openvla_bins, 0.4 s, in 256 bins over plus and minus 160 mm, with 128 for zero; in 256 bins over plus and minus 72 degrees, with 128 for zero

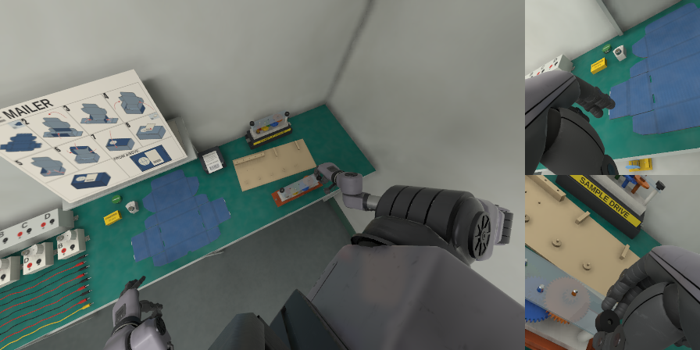R 284 14 875, 1 36 93, -36 -87 34, 22, tips 15 28 125, 22 65 125, 5 65 125, -11 40 66, -27 37 59. L -397 417 614, 0 36 93, 74 62 -24, 96, tips 15 12 123, 26 -105 124, 5 -106 125, -16 -106 122, -40 -102 103. Base. Camera 1729, 0 -36 -93

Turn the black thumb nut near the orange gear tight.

128 128 128 128 121 109 11 129 137 125 128 124 127 128 125 126 128 128 126 128 128 127 128 128 128 128 128 128 255 128 128 128 128 128 128 128 128 128 128 128 128 128 128 128 128 128 128
